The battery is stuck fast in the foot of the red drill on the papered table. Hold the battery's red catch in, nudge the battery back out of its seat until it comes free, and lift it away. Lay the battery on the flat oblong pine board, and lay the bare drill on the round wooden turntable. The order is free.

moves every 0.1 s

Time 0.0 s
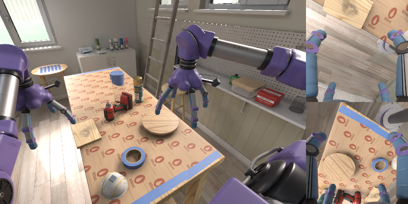C533 R530586378500600500403500476195t500390679i609500679m500609679r391500679 L385598364500600500597500524195t500610679i610500679m500390679r390500679

Rt500501500i499500500m500499500r501500500
R496498506501496503500t500512500i488500500m500488500r512500500
R491496515503490507500
R487495524505487510500t500510499i489500499m500489499r511500499
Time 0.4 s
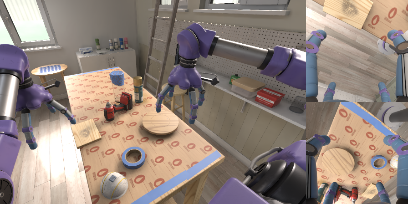C533 R527585382493600502406494467176t500402679i598500679m500598679r402500679 L385598364500600500597500524195t500610679i610500679m500390679r390500679

R485495529506487512500t500506499i490500499m500490499r510500499
R485495533506488513500t500505500i489500500m500489500r511500500
R486495537507489514500t500506500i488500500m500488500r512500500
R487496540508491515500t500507500i487500500m500487500r513500500
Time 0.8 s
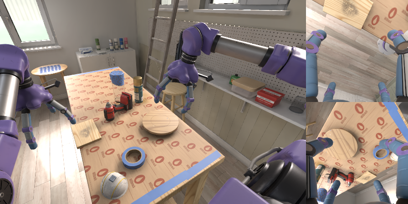C533 R522583395477597507414483452159t500408679i586500679m500586679r414500679 L385598364500600500597500524195t500610679i610500679m500390679r390500679

R488497543509492515500t500508500i488500500m500488500r512500500
R489497545510493515500t500508500i488500500m500488500r512500500
R491497545511494516500t500509500i488500500m500488500r512500500
R493498545511495516500t500509500i488500500m500488500r512500500
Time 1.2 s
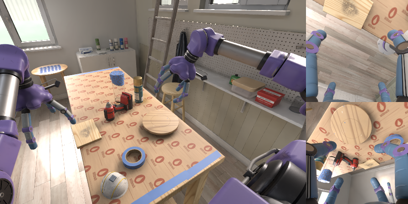C533 R516582415452586517427471439130t500420679i570500679m500570679r431500679 L385598364500600500597500524195t500610679i610500679m500390679r390500679

R494500545512496516500t500510500i488500500m500488500r512500500
R495499543512497516500t500510500i488500500m500488500r512500500
R496501542513498516500t500511500i488500500m500488500r512500500
R496502539513498515500t500512500i488500500m500488500r512500500
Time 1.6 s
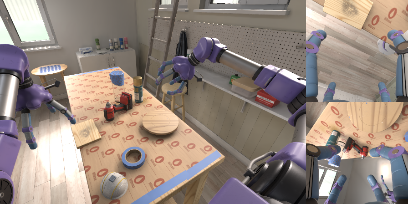C533 R514581433434570527437467430102t500434679i555500679m500555679r445500679 L385598364500600500597500524195t500610679i610500679m500390679r390500679

R495501534512499514500t500512500i488500500m500488500r512500500
R496501530512500514500t500512500i488500500m500488500r512500500
R496500526512500514500t500512500i488500500m500488500r512500500
R496499522512501513500t500512500i488500500m500488500r512500500
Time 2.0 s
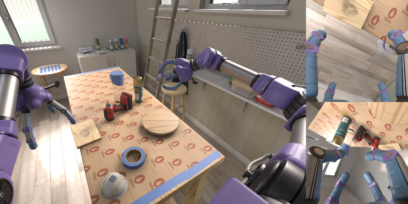C533 R512580444421550536445468423072t500449679i541500679m500541679r459500679 L385598364500600500597500524195t500610679i610500679m500390679r390500679

R494499521513502514500t500512500i488500500m500488500r512500500
R493499520514502514500t500512500i488500500m500488500r512500500
R493499518514503514500t500512500i487500500m500487500r513500500
R492499517513504514500t500512500i487500500m500487500r513500500
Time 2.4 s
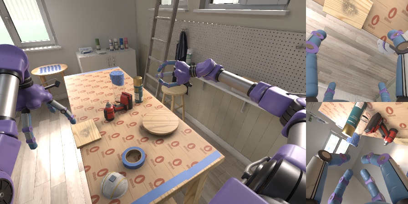C533 R509579452415526546448473419042t500465679i526500680m500526680r474500680 L385598364500600500597500524195t500610679i610500679m500390679r390500679

R492500517513506513500t500512500i488500499m500488499r512500499
R492500516514508512500t500512500i493500499m500493499r507500499
R491501516513510511500t500512500i496500499m500496499r504500499
R490503516512512510500t500503498i494500497m500494497r506500497
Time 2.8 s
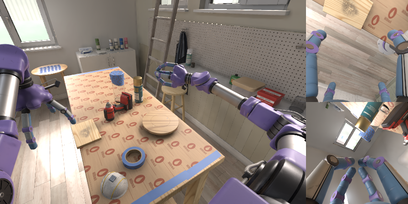C533 R506578460419503558443479421018t500480679i517500679m500517679r483500679 L385598364500600500597500524195t500610679i610500679m500390679r390500679

R487503515512513510500t500509494i482500491m500482491r518500491
R485502515512514509500t500504499i495500498m500495498r505500498
R482501515511515507500t500512496i488500493m500488493r512500493
R480500515510516506500t500510496i488501492m500487492r512501492
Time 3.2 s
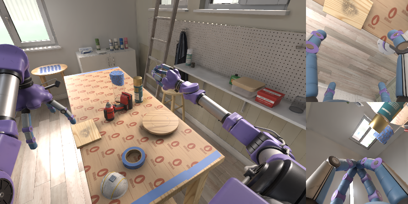C533 R500578467433484572430485431005t500486676i510499675m500511676r490499675 L385598364500600500597500524195t500610679i610500679m500390679r390500679

R478497514509517505500t500499502i506501503m500505503r494501503
R477494513507518504500t500497501i502501502m500501501r498501502
R478492510505517503500t500496502i505501503m500504502r495501503
R481493508503515501500t500499501i504501502m500503501r496501502
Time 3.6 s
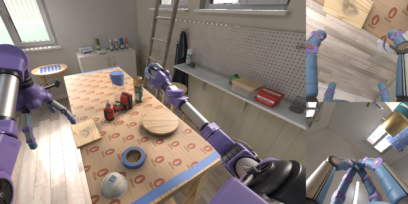C533 R493576472452474584416487448011t500483678i514500678m500514678r486500678 L385598364500600500597500524195t500610679i610500679m500390679r390500679

R482493509501514500500
R481493510500516499500i502500501r498500501
R481493510498517497500
R482493508496516495500
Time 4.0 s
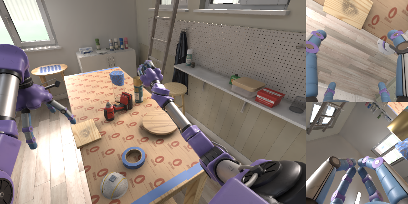C533 R487574476469475592407489465013t500483679i516500679m500516679r484500679 L385598364500600500597500524195t500610679i610500679m500390679r390500679

R483494507493515494500
R484496507491513494500
R485497506489511493500
R487499505488508492500
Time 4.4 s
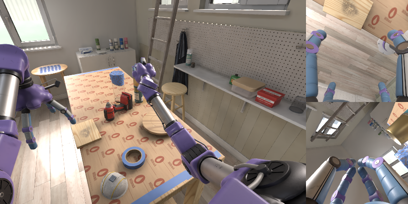C533 R480573479485489598401495484013t500483679i516500679m500516679r484500679 L385598364500600500597500524195t500610679i610500679m500390679r390500679

R488500504486505492500
R490501503485502492500
R491501502485499492500
R491502500484496493500
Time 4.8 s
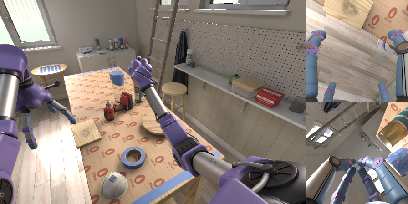C533 R475574481487514598401506487013t500483679i516500679m500516679r484500679 L385598364500600500597500524195t500610679i610500679m500390679r390500679

R491503499484493493500
R491503497485491493500
R491505495485490493500
R490507494485488493500
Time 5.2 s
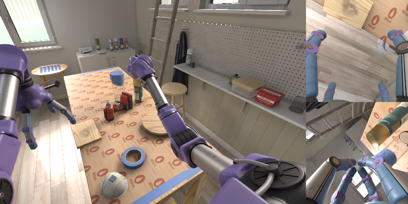C533 R471577479478536591405511472013t500483679i516500679m500516679r484500679 L385598364500600500597500524195t500610679i610500679m500390679r390500679

R490508493486487494500
R490510492486487494500
R490512491487488494500
R489514490487488494500
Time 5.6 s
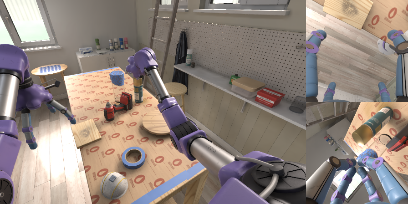C533 R466582475466554577413513453013t500483679i516500679m500516679r484500679 L385598364500600500597500524195t500610679i610500679m500390679r390500679

R490514490488487495500
R490515489489487495500
R491516489490488495500
R491516490491488495500
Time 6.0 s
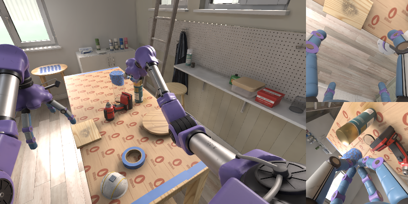C533 R462589469459568561424511436013t500483679i516500679m500516679r484500679 L385598364500600500597500524195t500610679i610500679m500390679r390500679

R491516490491488496500
R491516490492488496500
R492515491494489495500
R493515492496489495500
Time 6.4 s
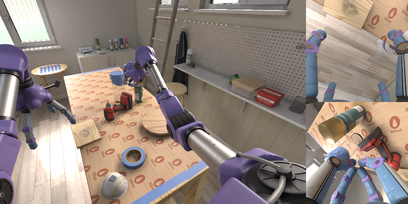C533 R458596465455575548435508425013t500483679i516500679m500516679r484500679 L385598364500600500597500524195t500610679i610500679m500390679r390500679

R494514493498489496500
R494513495499488496500
R494511497501488496500
R495508498503489496500
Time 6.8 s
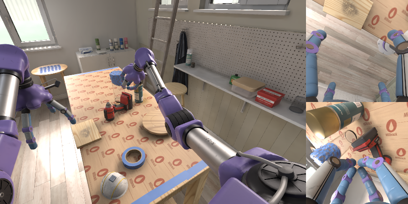C533 R455602463452579538451512414013t500483679i516500679m500516679r484500679 L385598364500600500597500524195t500610679i610500679m500390679r390500679

R496506499504490497500
R498503500
hold
hold
R497506503500500499500
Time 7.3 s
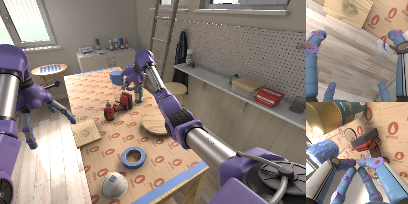C533 R454603462451579537457515411013t500483679i516500679m500516679r484500679 L385598364500600500597500524195t500610679i610500679m500390679r390500679

R492513505500499499500
R488518507
R487520508500499500500
R488519508
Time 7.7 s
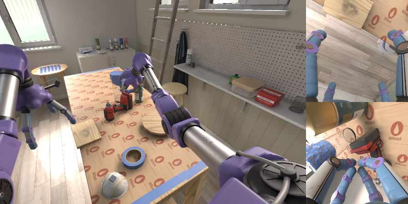C533 R450610465451579536459515410013t500483679i516500679m500516679r484500679 L385598364500600500597500524195t500610679i610500679m500390679r390500679

R491516506501499500500
R495513504
R498510502
R499507500
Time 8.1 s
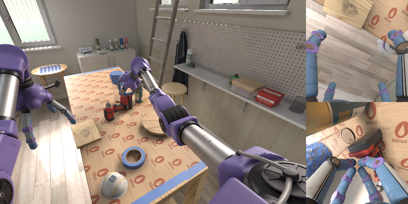C533 R447615467450579536460516410013t500483679i516500679m500516679r484500679 L385598364500600500597500524195t500610679i610500679m500390679r390500679

R500505500
R500505500
R500506500
R500509499
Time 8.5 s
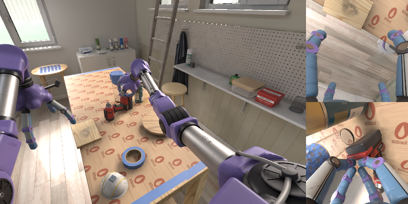C533 R447618467450579536460516410013t500484678i516500679m500516679r484500679 L385598364500600500597500524195t500610679i610500679m500390679r390500679

R500511499
R500514500t500499501
R500517500
R501518501t500496502i505499502
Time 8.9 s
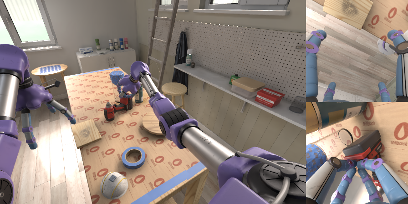C533 R447620467451579537460517410010t500487677i510501676m500516679r484500679 L385598364500600500597500524195t500610679i610500679m500390679r390500679

R501519502t500494503i510499504m500502501r498500500
R501521503t500492503i513499504m500502500
R500523504t500489503i517498505m500503500r496500500
R500525505498499501500t500487504i519498507
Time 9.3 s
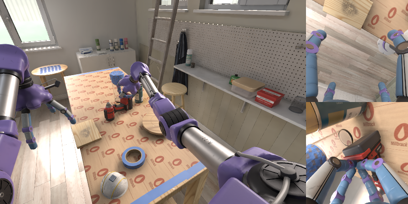C533 R447621467451579537460517410011t500487676i508502673m500518679r482500679 L385598364500600500597500524195t500610679i610500679m500390679r390500679

R500526505t500486505i522497508m500502500
Rt500485506i525497510
R501526503499500501500t500484507i527497511
Rt500484507i527495511
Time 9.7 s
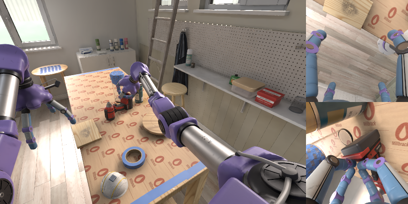C533 R446621468451579537460517410016t500484675i511502673m500520679r480500679 L385598364500600500597500524195t500610679i610500679m500390679r390500679

R503524503t500484508i529495512
Rt500482508i532495512m500501500r499500500
R503526504t500481508i534495512
R503527505t500480508i536495512m500502500
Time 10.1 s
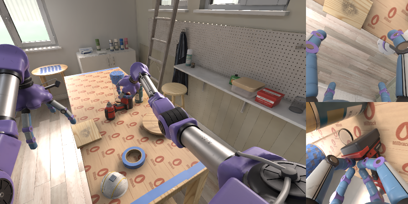C533 R446621468450578537460517410019t500482677i513501675m500521679r479500679 L385598364500600500597500524195t500610679i610500679m500390679r390500679

R504529505i537495512m500501500r499500500
R505530505t500480508i538495512
Ri540496512
Rt500480508i541496512
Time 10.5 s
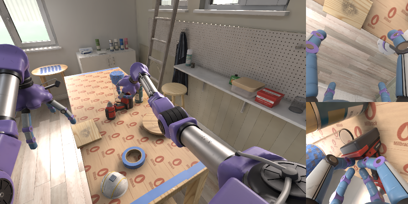C533 R446621469450578538459518410022t500480677i514500676m500522679r478500679 L385598364500600500597500524195t500610679i610500679m500390679r390500679

Ri542496512
Rt500480508i543496512
Ri533491507
R504529502t500492505i502492500r501500500
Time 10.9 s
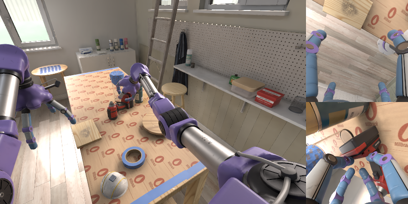C533 R446621469450577539459518411026t500476678i540506685m500522679r478500679 L385598364500600500597500524195t500610679i610500679m500390679r390500679

R504523500t500503499i477493491m500493496r508500496
R503517499t500511495i463494484m500483491r517500491
R503510497t500519489i455495476m500473483r527500483
R503503495t500524485i464498476m500473480r527500480
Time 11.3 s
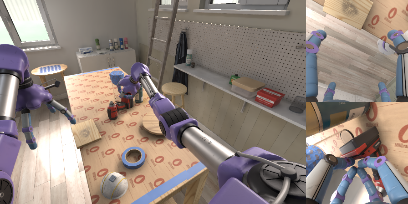C533 R446621469450577539460518410013t500479677i515501675m500511673r489499673 L385598364500600500597500524195t500610679i610500679m500390679r390500679

R502494497t500518489i477501484m500478484r522502484
R502480501 L500500500
R503481501t500495505i508502507m500508507r492502507
R503483502
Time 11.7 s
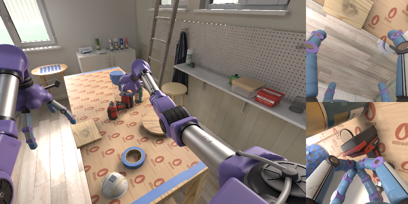C533 R448617468450579536460516410005t500485675i510498673m500510673r491498673 L385598364500600500597500524195t500610679i610500679m500390679r390500679

R504483500t500497504m500506506
R506484497t500503498i497501498m500496498r504501498
R506487496t500514492i481500489m500480488r519500488
R505490497t500503498i496500498m500495497r504500498
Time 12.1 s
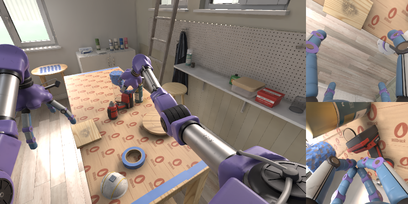C533 R450611467450579536460516410009t500485677i513500676m500513677r488500676 L385598364500600500597500524195t500610679i610500679m500390679r390500679

R503494498t500505498i493501496m500491495r507500496
Rt500499501i502501501m500500501r498501501
Rt500499501i502501501m500500501
hold
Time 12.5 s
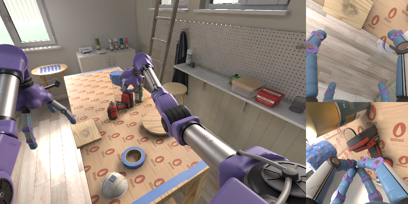C533 R451609466450579536460516410008t500485677i513500676m500513677r488500676 L385598364500600500597500524195t500610679i610500679m500390679r390500679

R498503502503496498500t500499501i501500501m499500500r499500501
R496507505507490494500t500498501i503500501m500503500r496500501
R495510507510487492500t500497501i505500502m500505501r494500502
R495510507511486492500t500497501i505500502m500505501
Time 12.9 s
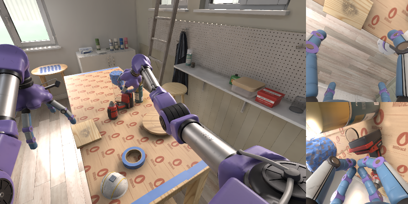C533 R449612469451579537475528407013t500483678i516500678m500516678r484500678 L385598364500600500597500524195t500610679i610500679m500390679r390500679

R496510506510488493500
R497510504508490494500r498500501
R499510502505494497500
R500508501502498499500
